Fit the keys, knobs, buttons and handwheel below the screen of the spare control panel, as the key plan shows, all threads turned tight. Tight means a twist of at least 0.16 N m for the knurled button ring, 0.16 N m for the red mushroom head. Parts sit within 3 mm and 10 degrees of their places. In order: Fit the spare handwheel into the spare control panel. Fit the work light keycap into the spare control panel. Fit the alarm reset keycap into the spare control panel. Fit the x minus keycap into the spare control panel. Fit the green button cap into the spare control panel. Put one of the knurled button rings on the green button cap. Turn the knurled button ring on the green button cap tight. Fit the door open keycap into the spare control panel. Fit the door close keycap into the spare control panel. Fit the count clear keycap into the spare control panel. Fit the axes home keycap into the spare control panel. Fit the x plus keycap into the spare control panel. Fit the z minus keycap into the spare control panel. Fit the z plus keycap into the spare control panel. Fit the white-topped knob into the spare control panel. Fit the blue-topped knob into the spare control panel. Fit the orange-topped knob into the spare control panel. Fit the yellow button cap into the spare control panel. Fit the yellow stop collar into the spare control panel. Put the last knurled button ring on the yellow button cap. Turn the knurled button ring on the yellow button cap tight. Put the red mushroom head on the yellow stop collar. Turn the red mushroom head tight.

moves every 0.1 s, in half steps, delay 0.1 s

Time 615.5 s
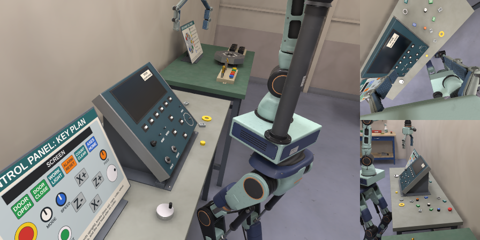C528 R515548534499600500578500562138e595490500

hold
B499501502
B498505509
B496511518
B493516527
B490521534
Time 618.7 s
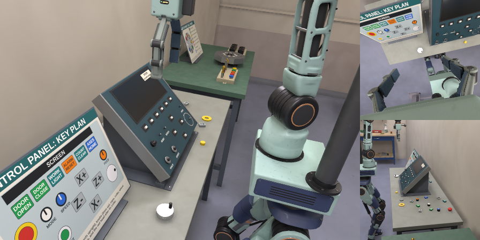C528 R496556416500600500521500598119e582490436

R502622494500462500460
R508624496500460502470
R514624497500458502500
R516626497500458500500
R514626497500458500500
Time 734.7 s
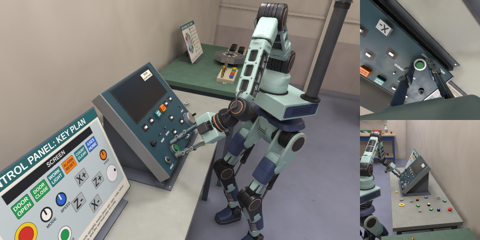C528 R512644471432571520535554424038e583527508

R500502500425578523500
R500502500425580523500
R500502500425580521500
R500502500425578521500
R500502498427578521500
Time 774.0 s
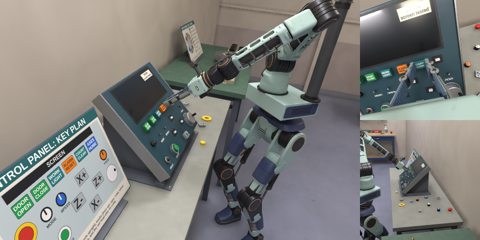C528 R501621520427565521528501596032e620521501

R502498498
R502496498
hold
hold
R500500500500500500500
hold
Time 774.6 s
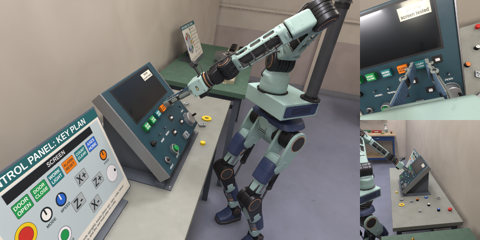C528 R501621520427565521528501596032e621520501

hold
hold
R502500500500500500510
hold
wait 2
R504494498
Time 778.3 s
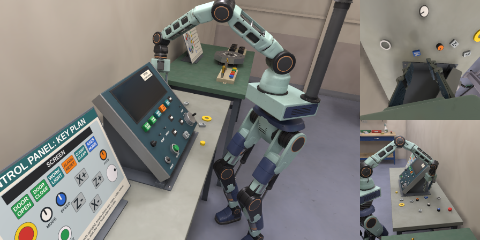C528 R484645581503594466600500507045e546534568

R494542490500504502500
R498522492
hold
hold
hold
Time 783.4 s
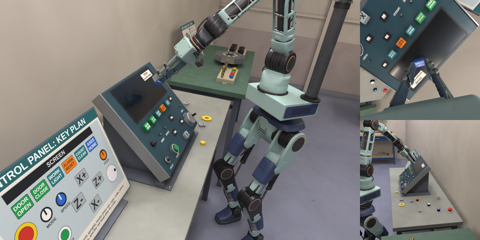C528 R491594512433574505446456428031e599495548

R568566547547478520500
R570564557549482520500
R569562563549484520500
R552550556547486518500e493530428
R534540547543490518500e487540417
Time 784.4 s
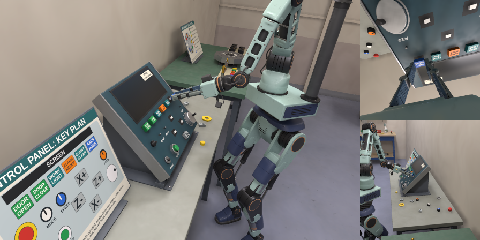C528 R509618532414544526471500404031e599505524

R500500500
hold
hold
hold
R500500500500498502500
R496500500
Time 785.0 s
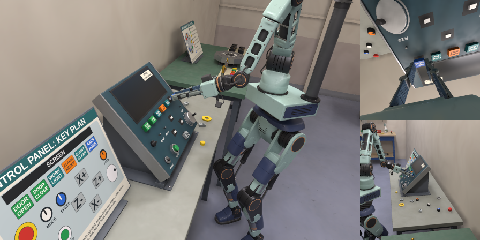C528 R509618532414544525472500404031e599506524

R492502500500498504500
R490504500
R492508502
R494508504
R492508504
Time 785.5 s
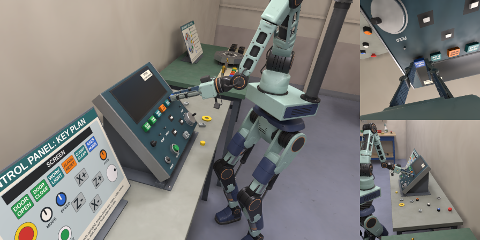C528 R507619532413542524473499404031e597508522

R492508502
R490508502
R492508502
R488512502
R486514501
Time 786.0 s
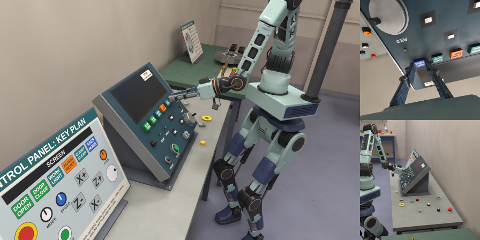C528 R506620533413542524473499404031e595509521

R496502500
hold
hold
R496502500
hold
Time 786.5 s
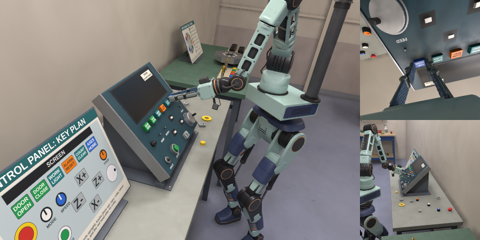C528 R506620533413542524473499404031e596508522

hold
R500500498
R502496498
hold
hold
R506492496
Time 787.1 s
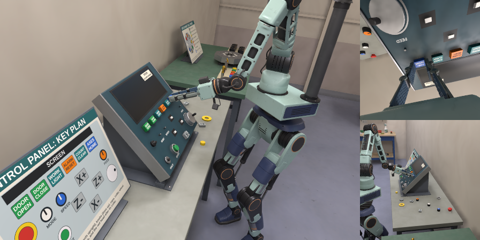C528 R506620533413542524473499404031e596508522

R510490496
R512486494
R516482493
R510490494500498500500
R502498498
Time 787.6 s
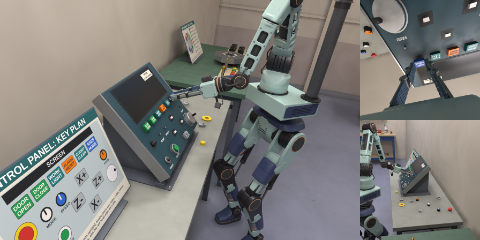C528 R508618532413542524473499404031e598506523

hold
hold
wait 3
R500502502
R498504504
R496506504500502498500
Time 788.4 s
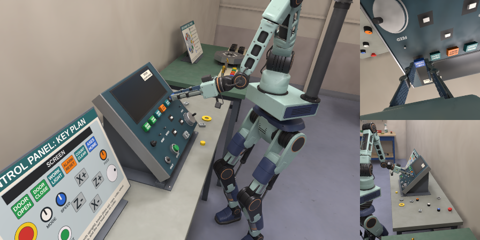C528 R508618532412542524473499404031e598506524

R494506504
R492508504
R492508504
R492508502
R492508502
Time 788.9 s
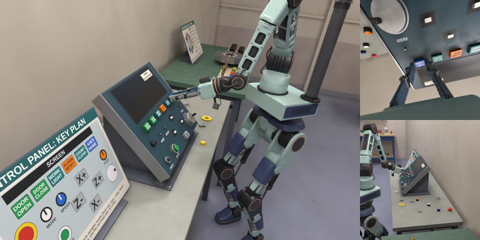C528 R506620533413543525472500404031e597507522

R492508502
R490512502
R488514504
R484516503
R496502500500500500500
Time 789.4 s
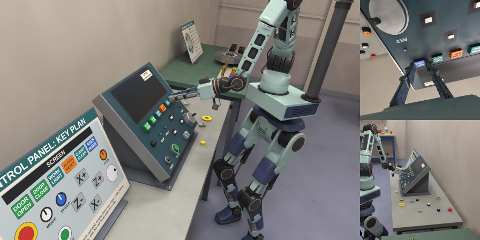C528 R506620533413542524473499404031e595509521

hold
hold
R496504500
hold
hold
R500500498500500498500
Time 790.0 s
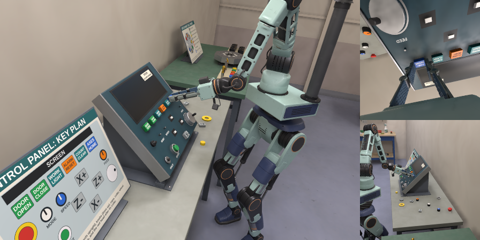C528 R506620533413542524473499404031e596508522

R502498498
hold
hold
R506494498
R510490496
R514486495
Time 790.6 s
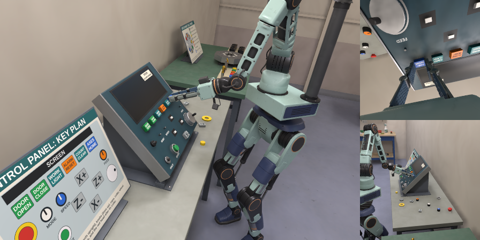C528 R506620533413543524473499404031e596508522

R516482495
R510488496
R502498498
hold
hold
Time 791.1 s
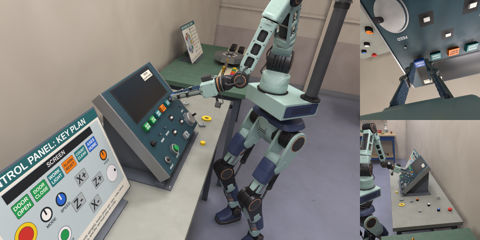C528 R508618532413543524473499404031e599506524

hold
hold
hold
R498502500500498502500
R498502502
R496504504
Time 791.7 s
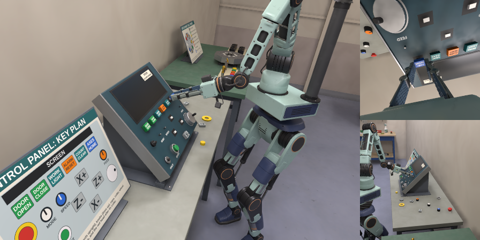C528 R508618532412542524474499404031e598506524

R494506504
R492508502
R492510502
R492510504
R492508502
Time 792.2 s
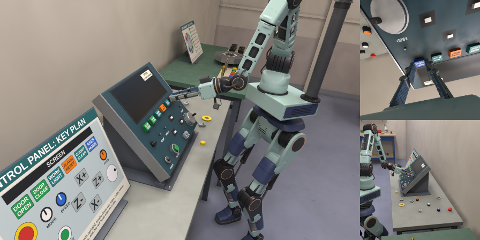C528 R506620533412542524473499404031e596508522

R492508502
R500500500
hold
hold
hold
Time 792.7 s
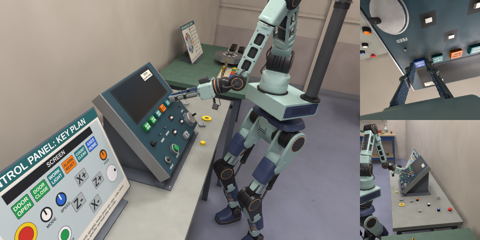C528 R506620533413542524473500404031e596508522

hold
hold
R500500498
R498502498
hold
R496504500
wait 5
R496506500
hold
R496506498
R494504498
hold
R494502500
hold
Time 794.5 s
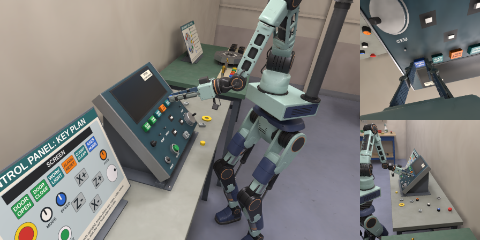C528 R506620533413542524473500404031e595508522

hold
R494502502
R494504504
hold
R496504502
R498506504
hold
R496506502
R498508500
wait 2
R498508498
R496508496
R496506496
R496506494
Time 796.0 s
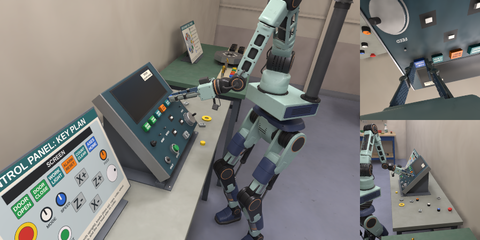C528 R506620533412542524473500404031e595509521

R494504494
R492504494
hold
R490502494
R490500496
hold
R488498498
hold
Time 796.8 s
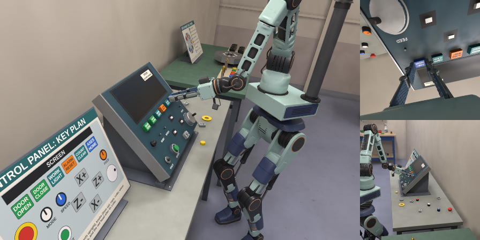C528 R506620533413542524473500404031e595508522

R488498500
R490498502
R490498504
hold
R490500506
R492500508
R494502508
hold
R496504510
hold
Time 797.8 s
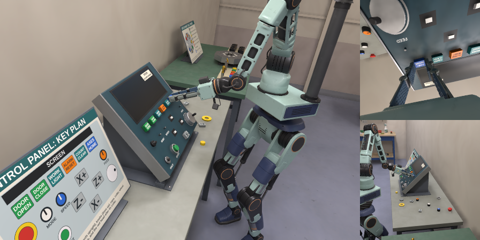C528 R506620533413542524474499404031e595508522

R498506508
R500508508
hold
R500510506
R502510504
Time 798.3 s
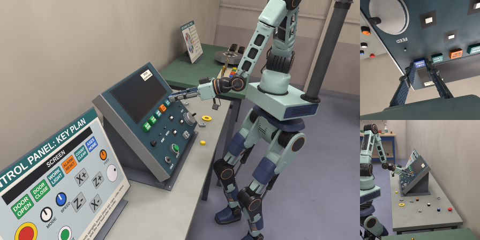C528 R506620533412542523474499403031e595508522

R502512502
hold
R502512498
R500512498
R498508498
R496506498500498496500
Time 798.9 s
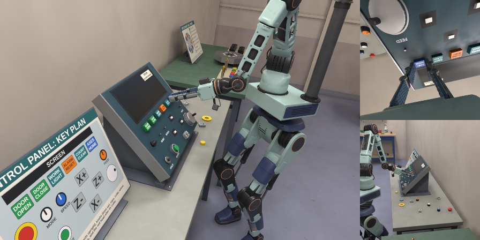C528 R506620533412541524474499404031e595509521

R494504498
R494504500
R494502500
R494502502500500498500
R494502502498502500500
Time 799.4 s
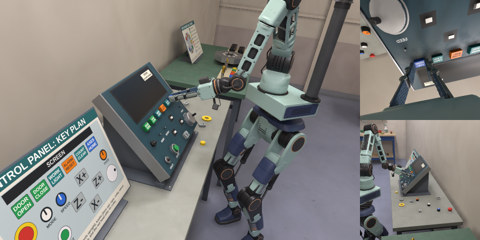C528 R506620533412542523474499403031e595508522

R494504504496504500500
R492502502
hold
R490500502
hold
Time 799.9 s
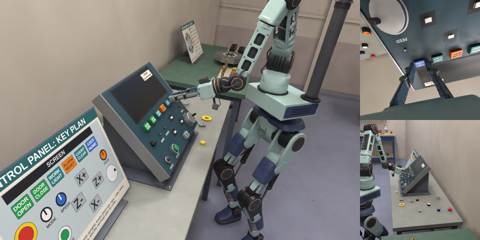C528 R506620533413542524473499404031e595508522

R488498502
R486496501
R484494503
hold
R486494505
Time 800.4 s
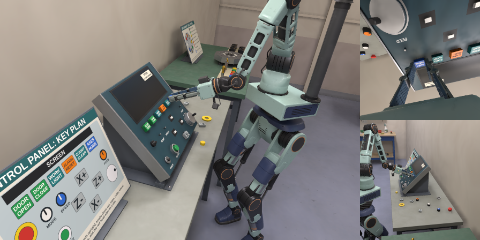C528 R506620533413544524473499404031e595508523

R488498506498500504500
R490502506
R490504506498498502500
R490506506
R490508504500500500500
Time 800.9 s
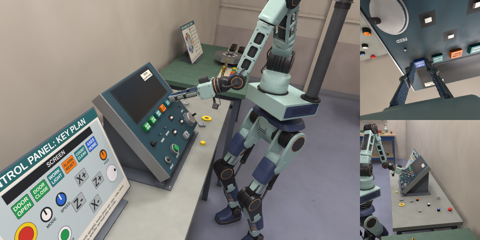C528 R506620533413543523474498403031e595508523

hold
R490510506500500498500
R488510506
R488512506
R496502500500500500500
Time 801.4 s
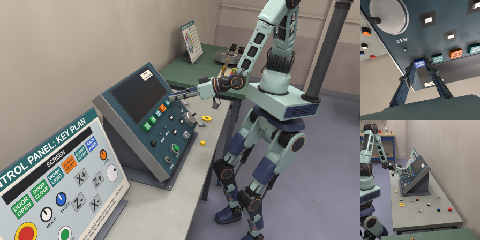C528 R505620533413543523474498403031e595508523

hold
hold
hold
hold
R500498500
R504496498
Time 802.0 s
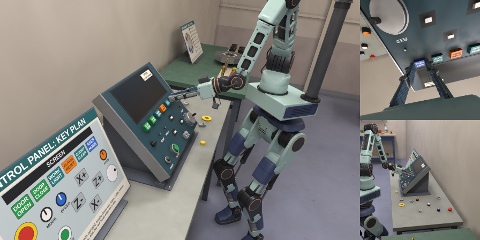C528 R505620533413543523474498403031e595507523

R508490498
R510488496
R512486494
R508492496502500500500
R500498498502502500500
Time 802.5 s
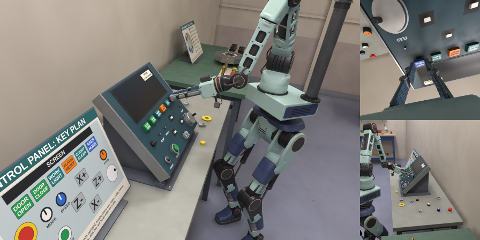C528 R507618532413543523474498403031e597506525

hold
hold
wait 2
R500502502
R498504502500500502500
R496506502
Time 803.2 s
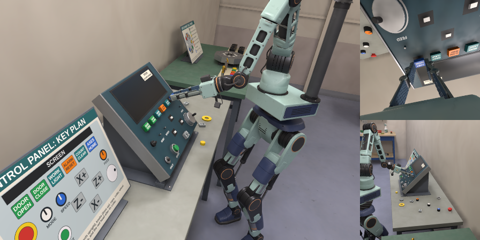C528 R507618532413543524473499404031e597506524

R494508502
R492510504
R492510504
R492508502
R492508502
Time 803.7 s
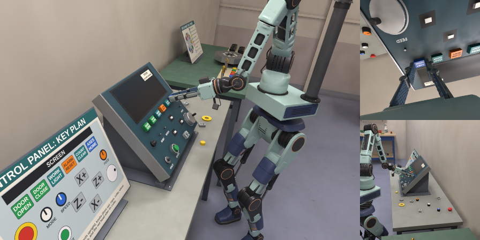C528 R506620533412542524473499404031e595508522

R488512502
R486514503
R496502500
hold
hold
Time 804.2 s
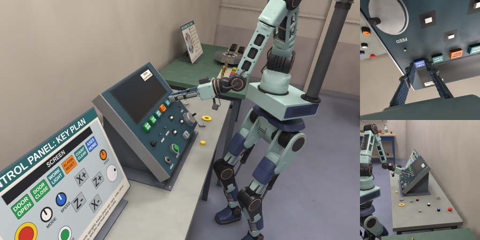C528 R506620533413542524473499404031e595508523

hold
hold
hold
R500500498
R502496498
hold
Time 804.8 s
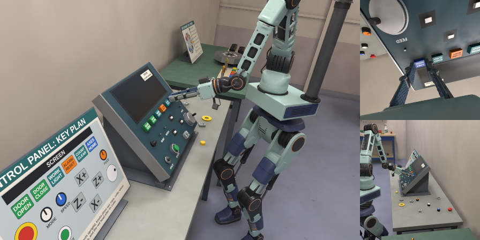C528 R506620533413543523473499404031e595508523

hold
R502500500500500500500
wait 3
R500500500
hold
hold
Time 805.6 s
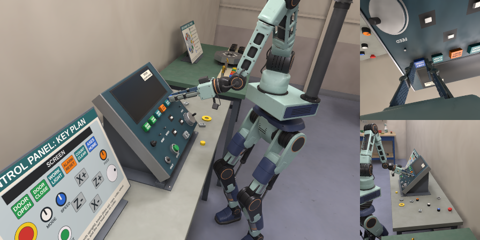C528 R506620533413543523473498404031e595508523

hold
R500500500500500500510
hold
hold
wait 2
R512494496502500500500
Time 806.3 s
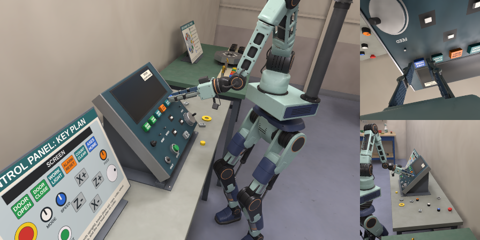C528 R506620533413543523474498404042e595508523

R528484491
R533480483494504496500
R519482477482510489503
R498476460467518481500
R481464437451528470500
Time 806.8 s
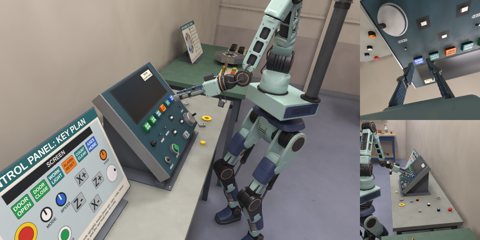C528 R511617530415547524470494405042e601503528

R469452427443536466500e495468582
R465448434443540468500e473480575
R464446452447546468500e465492561
R473446473451548470500e470498543
R482448491455552472500
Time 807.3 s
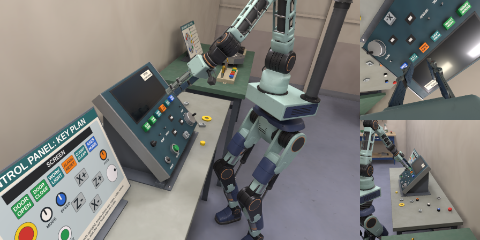C528 R503602513444581517431466436045e597496549

R488448509459556474500
R491452526463562474500
R494450546465574475500
R499454564467580475500
R505460580471586477500
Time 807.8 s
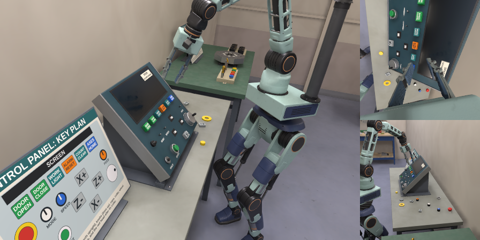C528 R500589517470595509405471492045e593496553

R510472594475592479500
R514492607481594483500
R517510615487592485500
R519530615490584490500
R521544611494576492500
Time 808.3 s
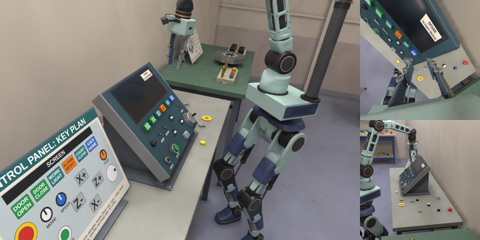C528 R503584543493600502430493571045e591496560

R524556607498566494500
R522564603500558496500
R524570601500552498500
R526574595500546498500
R528578593500542498500
